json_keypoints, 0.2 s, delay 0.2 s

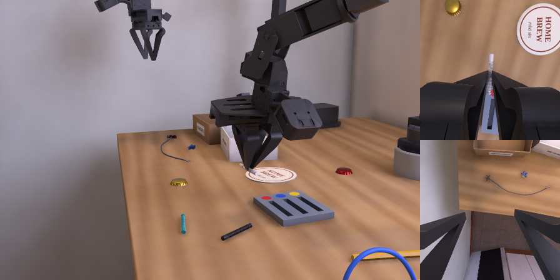R 395 -471 212, -1 -1 -100, -7 100 -1, 66. L 340 -4 58, 5 -30 -95, -100 -6 -4, 5. Camera 620 605 250, -32 -92 -22, -94 34 -2
{"right": {"points": [395.8, -468.8, 331.8, 398.0, -513.5, 212.4, 391.9, -427.7, 211.2]}, "left": {"points": [334.0, 31.4, 172.1, 327.9, -5.2, 57.3, 352.8, -3.6, 58.2]}}

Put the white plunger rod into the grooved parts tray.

{"right": {"points": [395.9, -469.1, 331.9, 398.1, -513.5, 212.4, 392.0, -427.8, 211.4]}, "left": {"points": [314.5, 91.2, 169.9, 306.2, 54.3, 55.5, 326.4, 54.6, 55.8]}}
